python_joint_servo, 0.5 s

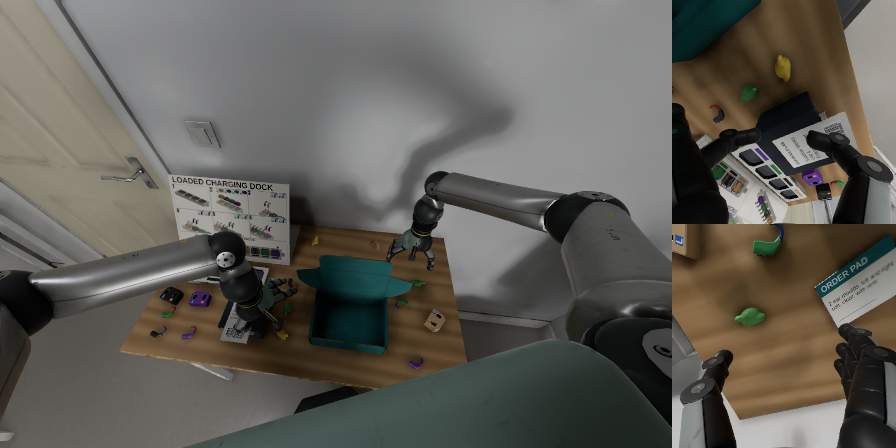R joints 63 51 -87 78 -71 -8 58, 500 -370 869, -8 4 -100, 56 83 -2, 121, tips 0 -71 145, 23 69 147, 0 68 146, -23 69 147. L joints 67 31 -96 110 -80 -30 113, 418 122 909, 9 3 -100, -58 82 -3, 47, tips 0 33 129, 23 -103 129, 0 -32 130, -23 -103 129. Torso joints 883. Base. Head -14 50. Camera 130 -20 1604, 62 -15 -77, -24 -97 0
right.servo_j([1.095, 0.895, -1.522, 1.355, -1.246, -0.148, 1.013])
right.gripper.move(0.121)
right.move_thumb(0.000, -0.071, 0.145)
right.move_index(0.023, 0.069, 0.147)
right.move_middle(0.000, 0.068, 0.146)
right.move_ring(-0.023, 0.069, 0.147)
left.servo_j([1.165, 0.548, -1.667, 1.917, -1.402, -0.529, 1.966])
left.gripper.move(0.047)
left.move_thumb(0.000, 0.033, 0.129)
left.move_index(0.023, -0.103, 0.129)
left.move_middle(0.000, -0.032, 0.130)
left.move_ring(-0.023, -0.103, 0.129)
torso.move(0.883)
base.move(0.000, 0.000, 0.000)
head.move(-0.240, 0.879)

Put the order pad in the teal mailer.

right.servo_j([1.170, 0.730, -1.599, 1.391, -1.293, -0.133, 0.846])
right.move_thumb(0.000, -0.070, 0.145)
right.move_ring(-0.023, 0.068, 0.146)
left.servo_j([1.166, 0.549, -1.667, 1.919, -1.402, -0.529, 1.967])
left.gripper.move(0.048)
left.move_middle(0.000, -0.032, 0.131)
